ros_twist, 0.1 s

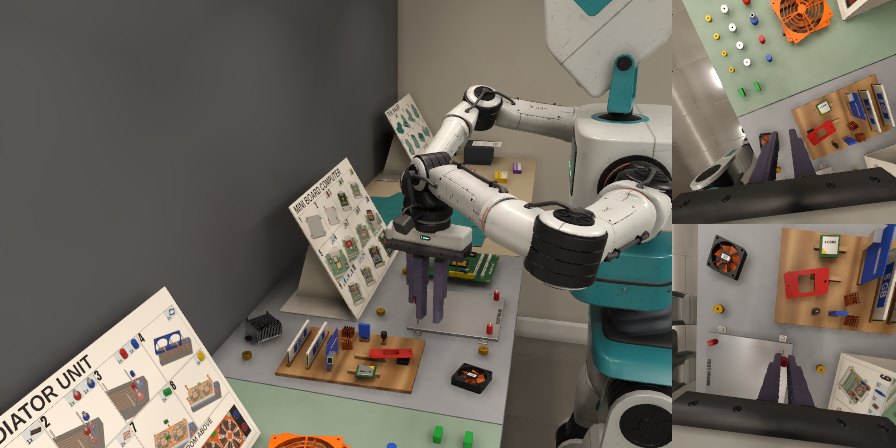R 437 79 75, 0 -1 -100, 100 -1 0, 12. L 370 309 168, 0 0 -100, 97 -23 0, 20. Base. Camera 200 1303 722, 30 -88 -36, -95 -31 -3

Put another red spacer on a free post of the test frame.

right_twist: {linear: {x: -0.002, y: 0.003, z: -0.032}, angular: {x: -0.03, y: 0.02, z: -0.02}}
right_gripper: {position: 0.000}
left_twist: {linear: {x: 0.000, y: 0.000, z: 0.000}, angular: {x: 0.00, y: 0.00, z: 0.00}}
left_gripper: {position: 0.020}
cmd_vel: {linear: {x: 0.000, y: 0.000}, angular: {z: 0.00}}
